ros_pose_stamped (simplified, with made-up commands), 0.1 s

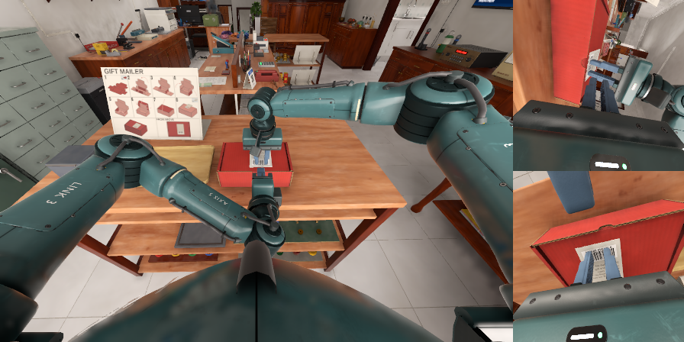R 538 -16 91, 15 0 -99, 0 100 0, 20. L 445 -13 122, 98 1 -20, 20 0 98, 10. Base. Head 0 46. Camera 109 0 476, 70 0 -71, 0 -100 0
right_pose: {position: {x: 0.5384, y: -0.0164, z: 0.0911}, orientation: {x: -0.002, y: 0.997, z: 0.001, w: 0.074}}
right_gripper: {position: 0.0202}
left_pose: {position: {x: 0.4446, y: -0.0126, z: 0.1215}, orientation: {x: 0.546, y: 0.551, z: 0.449, w: 0.443}}
left_gripper: {position: 0.0100}
base: {forward: 0.0000, left: 0.0000, turn_left: 0.000}
head: {pan: 0.000, tilt: 0.795}

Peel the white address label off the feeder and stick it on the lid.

right_pose: {position: {x: 0.5440, y: -0.0193, z: 0.1225}, orientation: {x: -0.002, y: 0.997, z: 0.001, w: 0.071}}
right_gripper: {position: 0.0576}
left_pose: {position: {x: 0.4457, y: 0.0282, z: 0.1376}, orientation: {x: 0.546, y: 0.551, z: 0.449, w: 0.443}}
left_gripper: {position: 0.0501}
base: {forward: 0.0001, left: 0.0001, turn_left: 0.000}
head: {pan: 0.000, tilt: 0.794}
